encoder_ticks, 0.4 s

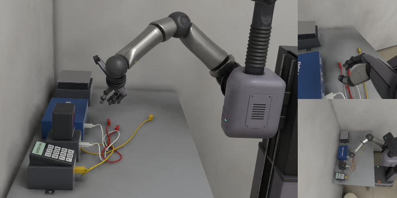R joints 135 6 40 85 120 91 22, 523 -110 122, 53 -25 -81, -71 -66 -26, 23, tips 12 21 105, 20 57 105, 6 57 105, -8 33 56. Torso joints 698. Base. Camera 495 1254 649, -8 -93 -35, -100 6 6
3580,2115,2497,3017,3416,3084,2298,23,12,21,105,20,57,105,6,57,105,-8,33,56,698,0,0,2048

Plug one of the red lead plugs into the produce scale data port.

3455,2048,2429,2836,3476,3256,2288,23,12,21,105,20,57,105,6,56,105,-8,33,55,698,0,0,2048
